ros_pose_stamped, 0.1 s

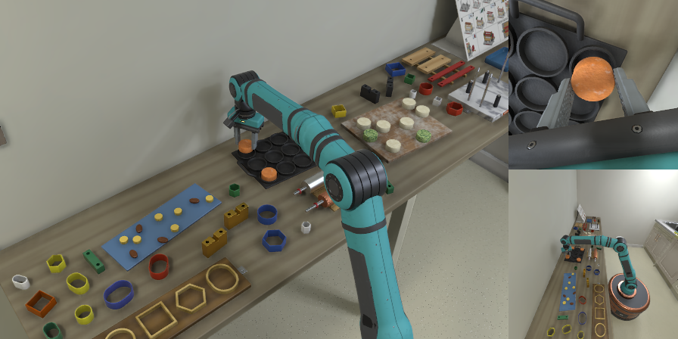R 758 -455 57, 0 0 -100, 100 7 0, 49. Camera 79 742 1181, 35 -65 -67, -88 -48 0
pose: {position: {x: 0.7584, y: -0.4550, z: 0.0571}, orientation: {x: 0.682, y: 0.731, z: 0.000, w: 0.001}}
gripper: {position: 0.0488}

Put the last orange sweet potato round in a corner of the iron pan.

pose: {position: {x: 0.7576, y: -0.4554, z: 0.0539}, orientation: {x: 0.682, y: 0.731, z: 0.000, w: 0.001}}
gripper: {position: 0.0473}
